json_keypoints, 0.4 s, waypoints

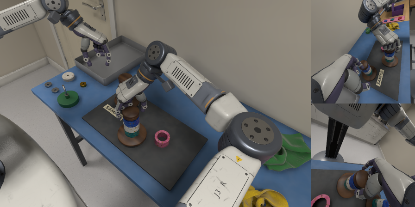R 414 92 154, -1 -2 -100, -86 51 0, 46, tips 14 5 124, 19 88 126, 6 44 65, -10 42 57, -22 41 52. L 460 294 233, -17 -17 -97, -71 70 0, 30, tips 15 -16 124, 15 -78 125, 6 -44 74, -10 -40 66, -21 -39 59. Camera 119 -219 675, 54 39 -74, 63 -78 5
{"right": {"points": [415.1, 95.2, 273.8, 442.2, 75.6, 153.9, 385.1, 109.0, 153.8], "thumb": [13.9, 5.0, 123.9], "index": [19.5, 87.9, 126.0], "middle": [6.3, 44.5, 65.1], "ring": [-10.2, 42.2, 56.7], "little": [-22.1, 40.6, 52.4]}, "left": {"points": [480.5, 315.3, 349.0, 442.6, 311.8, 232.5, 477.8, 276.9, 232.6], "thumb": [15.1, -15.9, 124.0], "index": [14.9, -77.6, 125.3], "middle": [6.0, -43.5, 74.4], "ring": [-9.8, -40.0, 65.8], "little": [-21.2, -39.1, 59.1]}}

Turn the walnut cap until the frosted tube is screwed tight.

{"right": {"points": [422.7, 90.6, 303.7, 451.6, 70.3, 183.8, 391.3, 105.5, 183.6], "thumb": [14.9, 2.0, 123.9], "index": [15.5, 90.7, 124.8], "middle": [6.3, 44.1, 73.5], "ring": [-10.2, 40.1, 65.4], "little": [-21.1, 39.6, 58.4]}, "left": {"points": [480.5, 315.3, 348.8, 442.4, 312.0, 232.3, 478.0, 276.8, 232.4], "thumb": [15.2, -16.0, 124.1], "index": [14.9, -78.2, 125.3], "middle": [5.9, -43.9, 74.4], "ring": [-9.9, -40.0, 65.8], "little": [-20.7, -38.9, 59.3]}}
